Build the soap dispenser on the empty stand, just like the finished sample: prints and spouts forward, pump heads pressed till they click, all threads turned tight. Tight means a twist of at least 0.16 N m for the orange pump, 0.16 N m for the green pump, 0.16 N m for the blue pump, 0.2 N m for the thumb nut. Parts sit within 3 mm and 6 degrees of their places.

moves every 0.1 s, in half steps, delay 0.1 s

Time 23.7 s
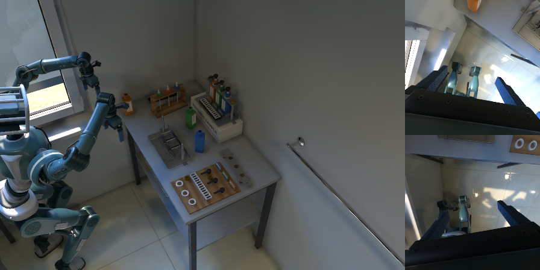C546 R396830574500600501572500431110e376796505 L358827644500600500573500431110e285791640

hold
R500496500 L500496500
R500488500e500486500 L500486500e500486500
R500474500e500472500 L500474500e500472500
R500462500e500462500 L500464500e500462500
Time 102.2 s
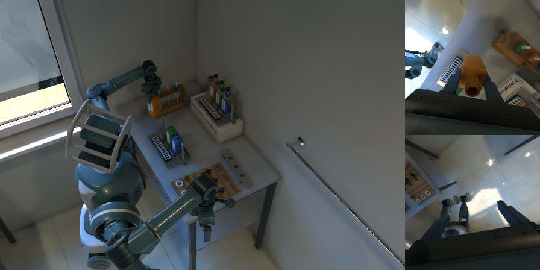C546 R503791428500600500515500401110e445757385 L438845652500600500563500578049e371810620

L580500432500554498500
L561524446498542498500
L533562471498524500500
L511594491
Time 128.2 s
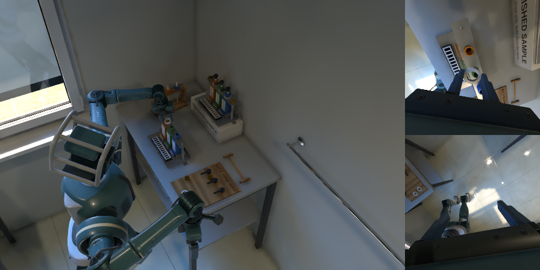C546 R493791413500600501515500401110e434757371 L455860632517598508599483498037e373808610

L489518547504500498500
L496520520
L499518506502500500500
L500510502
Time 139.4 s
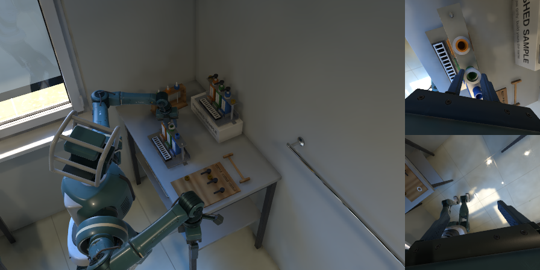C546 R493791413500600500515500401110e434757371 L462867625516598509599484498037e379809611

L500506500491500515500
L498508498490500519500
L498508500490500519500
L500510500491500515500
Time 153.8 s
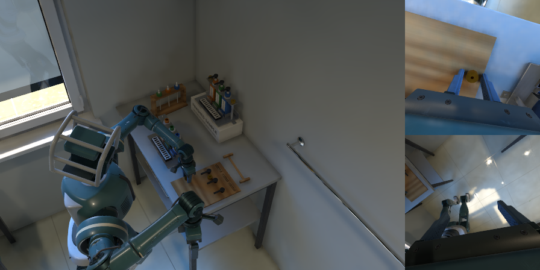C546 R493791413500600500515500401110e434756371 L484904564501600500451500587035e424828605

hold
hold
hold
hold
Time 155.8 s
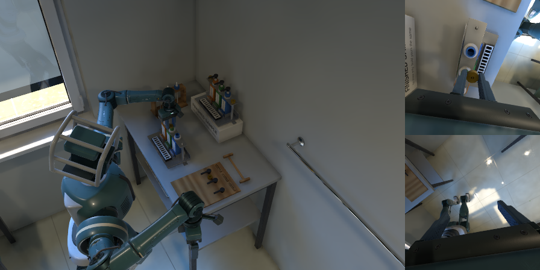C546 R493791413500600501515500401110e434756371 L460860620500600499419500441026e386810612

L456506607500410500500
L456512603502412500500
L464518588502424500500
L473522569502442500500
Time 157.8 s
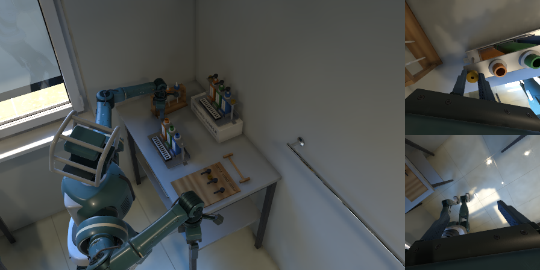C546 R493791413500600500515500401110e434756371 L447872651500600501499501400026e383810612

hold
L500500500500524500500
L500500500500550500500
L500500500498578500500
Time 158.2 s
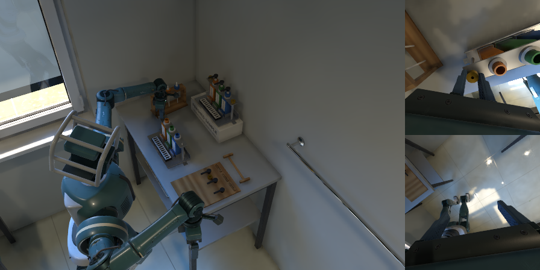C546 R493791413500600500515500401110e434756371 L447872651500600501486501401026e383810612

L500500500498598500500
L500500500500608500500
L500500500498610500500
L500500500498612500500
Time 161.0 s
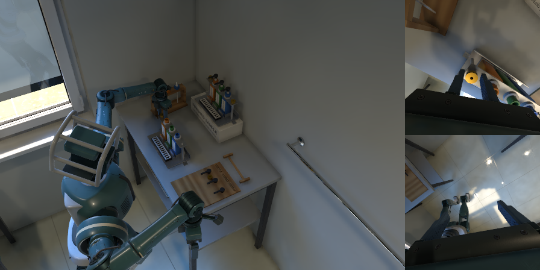C546 R493791413500600500515500401110e434757371 L447872651500600500576500435036e384810612

L498498500500496500500
L498500500500476500500
L500500500500450500500
L500500500500418500500
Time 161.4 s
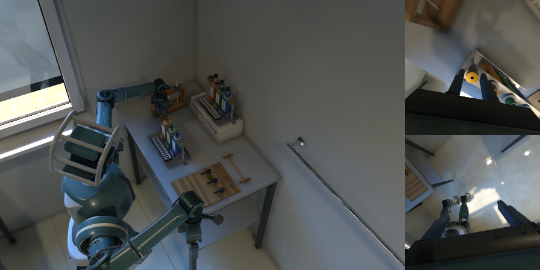C546 R493791413500600500515500401110e434756371 L447872651500600500583500445036e383810612

L500500500500396500500
L500500500500386500500
L500500500500384500500
L500500500502382500500
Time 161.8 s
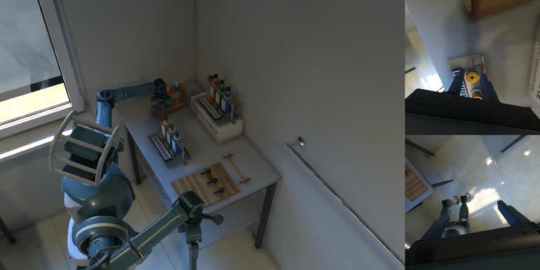C546 R493791413500600500515500401110e434756371 L447872651500600500598500519036e383810612

L500498500502382500500
L500498500500384500500
L500500500500382500500
L500500500502384500500
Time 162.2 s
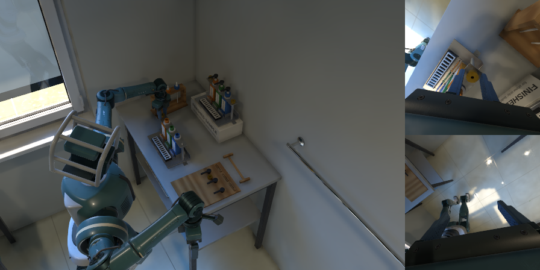C546 R493791413500600500515500401110e434756371 L447872651500600500548500588036e383810612

L500500500502384500500
L500500500500382500500
L500500500500382498500
L500500500502384500500
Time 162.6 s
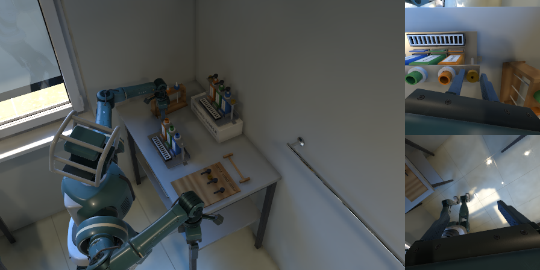C546 R493791413500600500515500401110e434756371 L447872651500600500463500593036e384809612

L500500500502384500500
L502500498500384500500
L500500500500384500500
L500500500500382500500
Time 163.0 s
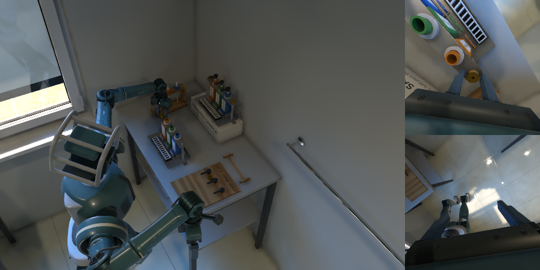C546 R493791413500600500515500401110e434756371 L447872651500600500405500531036e383809612

L500500500500384500500
L500500500502384500500
L500500500502382500500
L500500500500382500500
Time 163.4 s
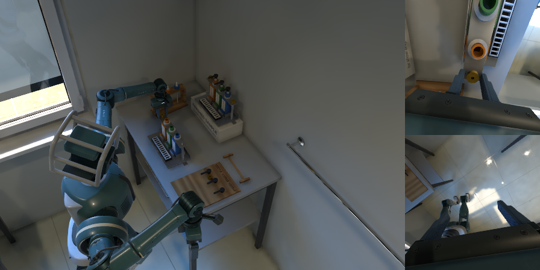C546 R493791413500600500515500401110e434756371 L447872651500600500415500447036e383809612

L500500500500388500500
L500500500500408500500
L500500500500434500478
L500498500500464500500
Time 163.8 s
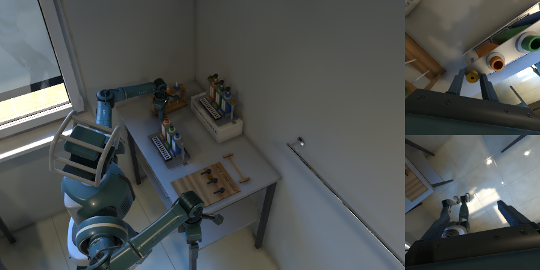C546 R493791413500600500515500401110e434756371 L447872651500600500475500403036e384809612

hold
L500500500
hold
hold
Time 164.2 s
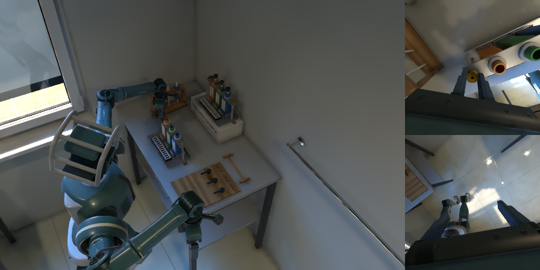C546 R493791413500600500515500401110e434756371 L447872651500600500485500401024e384809612

L500500500500524500500
L500500500500552500500
L500500500500582500500
L500500500500604500500
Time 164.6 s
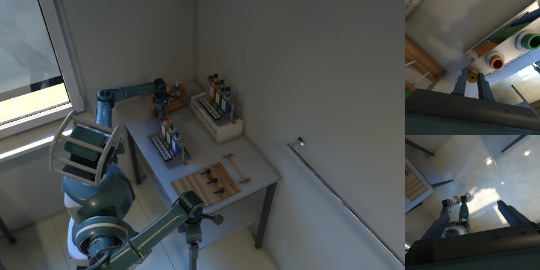C546 R493791413500600500515500401110e434756371 L447872651500600500451500413024e383809612

L500500500500614500500
L500500500498618500500
L500500500498618500500
L500500500500616500500
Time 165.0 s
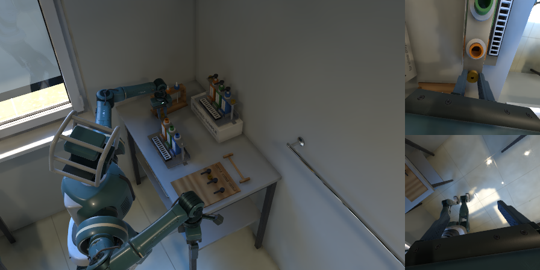C546 R493791413500600500515500401110e434756371 L447872651500600500404500471024e383809612

L500500500500616500500
L500500500498618500500
L502500500500616500500
L502500500500618500500
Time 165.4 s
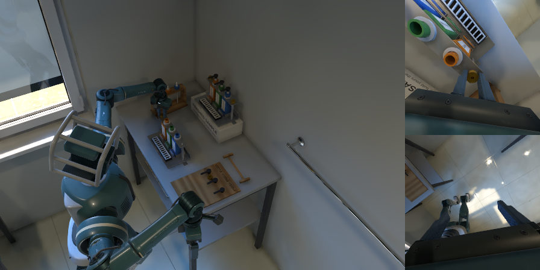C546 R493791413500600500515500401110e434756371 L447872651500600500417500555024e383808612

L502500500500618500500
L502500500500616500500
L502500500500616502500
L502500500500618502500
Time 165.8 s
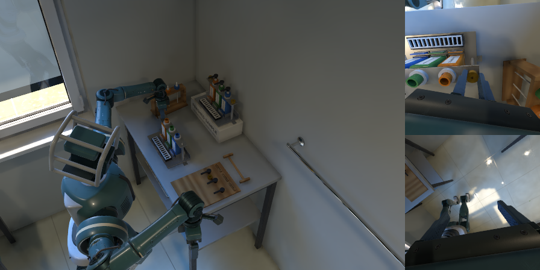C546 R493791413500600500515500401110e434756371 L447872651500600500500500600024e383808612

L502500500500616500500
L502500500498616500500
L502500498498618500500
L502500498500618500500
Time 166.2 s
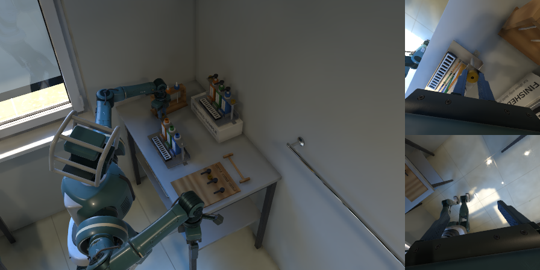C546 R493791413500600500515500401110e434756371 L447872651500600500577500564024e383808612

L502500498498616500500
L502500498498616500500
L502500498500618500500
L502500498500614502500
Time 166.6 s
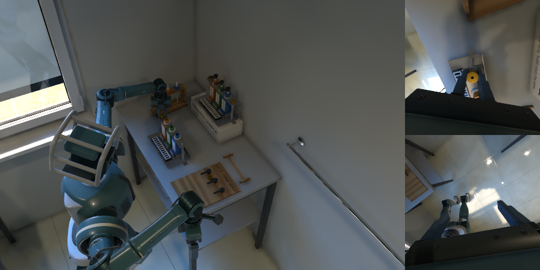C546 R493791413500600500515500401110e434756371 L447872651500600500600500493024e383808612

L502500498498592502500
L500500498500566502511
L500500498500538500500
hold
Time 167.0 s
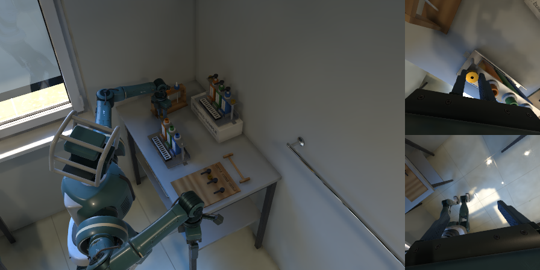C546 R493791413500600500515500401110e434756371 L447872651500600501577500436032e383808612

hold
L500500500500494502500
L500500500500474500500
L500500500500450500500
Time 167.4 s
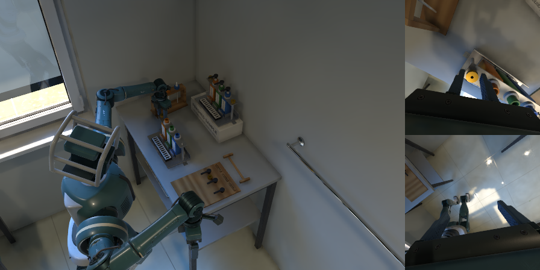C546 R493791413500600500515500401110e434756371 L447872651500600500581500441035e383808612

L500500500500420500500
Re500500500 L500500500500396500500e500508500
L500500500500384500500
L502500500500384500500
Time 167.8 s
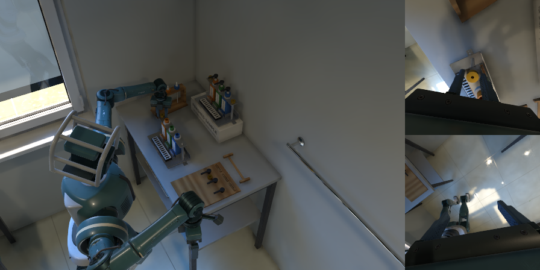C546 R493791413500600500515500401110e434756371 L447872651500600500600500497035e383808612

L498502500500384500500
L500500500502384500500
L500500500502382500500
L500500500500382500500
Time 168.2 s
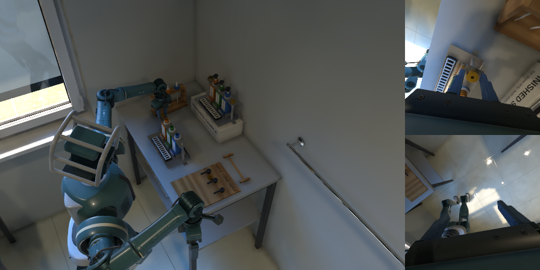C546 R493791413500600500515500401110e434756371 L447872651500600500557500582035e383809612

L500500500500384498500
L500500500500384500500
L500500500500384500500
L500500500502384500500
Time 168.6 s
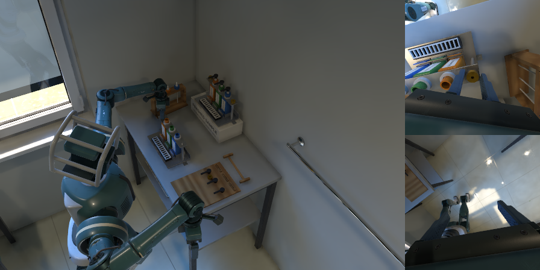C546 R493791413500600500515500401110e434756371 L447872651500600500484500599035e384809612

L500500500502382500500
L500500500500384500500
L500500500500384500500
L500500500500384500500
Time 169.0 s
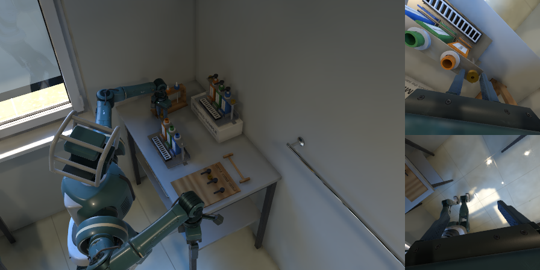C546 R493791413500600500515500401110e434756371 L447872651500600500414500551035e383808612

L500500500502382500500
L500500500502382500500
L500500500500384500500
L500500500500384500500
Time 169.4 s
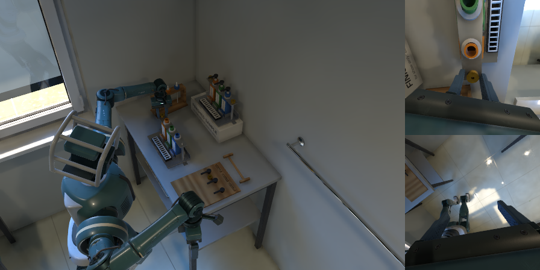C546 R493791413500600500515500401110e434756371 L447872651500600501406500466035e383808612

L500500500500384500500
L500500500500388500500
L500500500500406500500
L500500500500434500479
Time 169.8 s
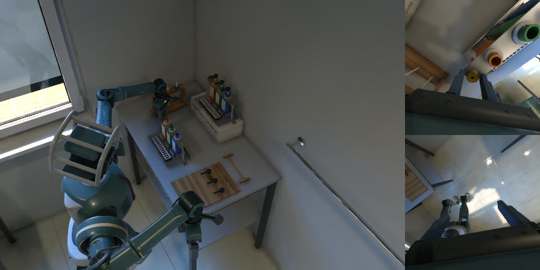C546 R493791413500600500515500401110e434756371 L447872651500600500463500407035e384808612

L500500500500464500500
hold
hold
hold
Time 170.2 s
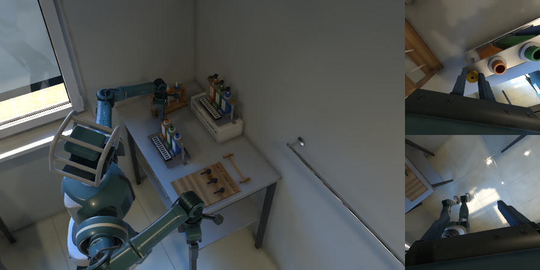C546 R493791413500600500515500401110e434756371 L447872651500600500485500401026e384808612

hold
L500500500500524500500
L500500500500554500500
L500500500500584500500
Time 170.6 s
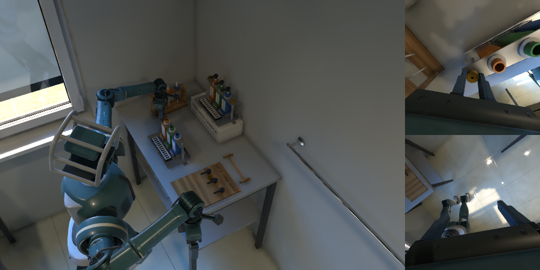C546 R493791413500600500515500401110e434756371 L447872651500600500472500404026e384808612

L500500500500604500500
L500500500500614500500
L500500500500616500500
L500500500500616500500
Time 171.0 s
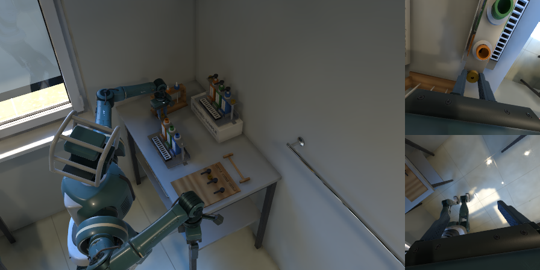C546 R493791413500600500515500401110e434756371 L447872651500600500408500461026e383808612

L500500500498618500500
L500500500498618500500
L502500500500616500500
L502500500500616500500
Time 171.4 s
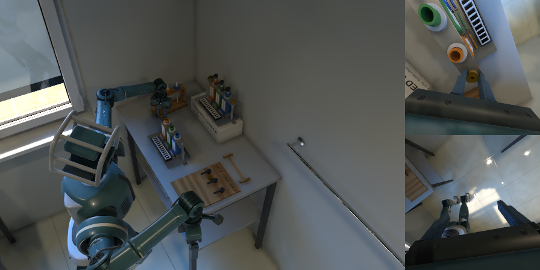C546 R493791413500600500515500401110e434756371 L447872651500600500407500536026e383808612

L502500500500618500500
L502500500500618500500
L502500500500616500500
L502500500500616500500
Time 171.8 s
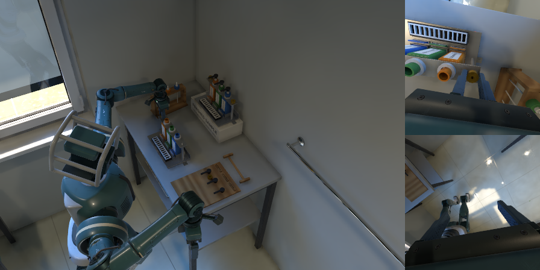C546 R493791413500600500515500401110e434756371 L447872651500600500478500598026e383807612

L502500500500618500500
L502500500500618500500
L502500500500616500500
L502500500500616500500
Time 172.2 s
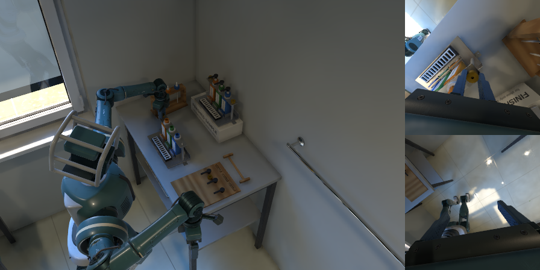C546 R493791413500600500515500401110e434756371 L447872651500600500552500585026e383807612

L502500498500618500500
L502500498500618502500
L502500498498618502500
L502500498498618502500
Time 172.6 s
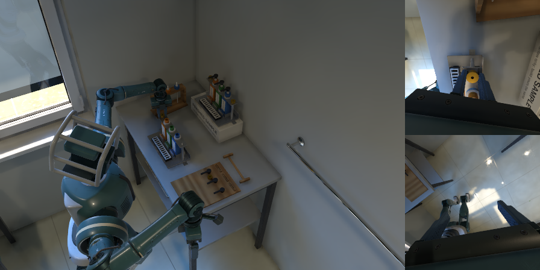C546 R493791413500600500515500401110e434756371 L447872651500600501599500514026e383807612

L502500498498612500500
L502500498500592500500
L500500498500566500510
L500500498500536500500
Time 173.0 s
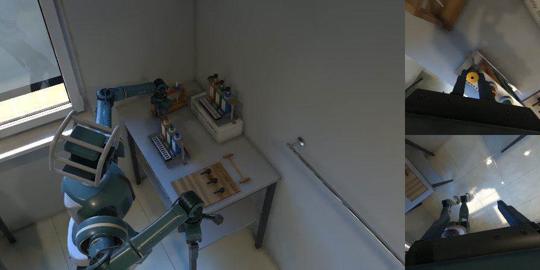C546 R493791413500600500515500401110e434756371 L447872651500600500579500439028e383807612

L500500500
hold
L500500500500496500500
L500500500500476500500
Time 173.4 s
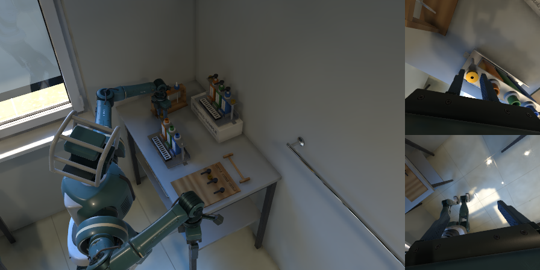C546 R493791413500600500515500401110e434756371 L447872651500600500576500435036e383807612

L500500500500450500500
L500500500500418500500
L500500500500396500500
L500502500500386500500e500508502
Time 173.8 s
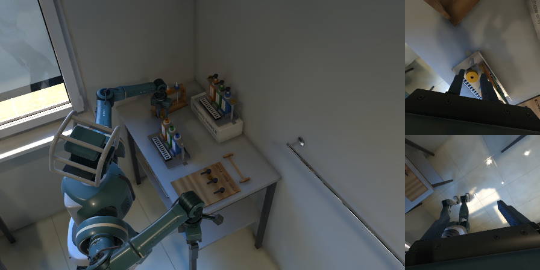C546 R493791413500600500515500401110e434756371 L447872651500600500597500476036e384807612

L500502500500384500500
L500500500500382500500
L500498500500382500500
L500500500500384500500
